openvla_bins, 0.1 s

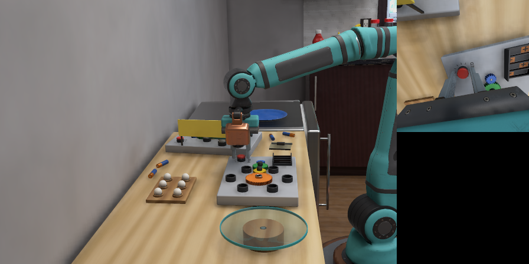R 133 69 1458, 5 96 28, 98 0 -18, 32. Camera 1392, -6 -96 -28

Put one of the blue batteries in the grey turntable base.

121 125 127 128 128 128 75
